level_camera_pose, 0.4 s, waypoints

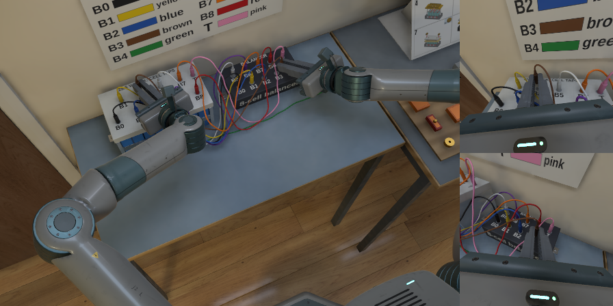R 128 1006 777, -59 51 63, 72 0 69, 9. L -260 946 669, -57 34 75, 79 0 61, 9. Base. Camera 1101, -2 89 45, 100 3 0
R532751444441551563572500569009 L435736417443534575579500561009 B500500500

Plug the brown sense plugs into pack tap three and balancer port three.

R528753444441550563573500569000 L435736417443534575580500561000
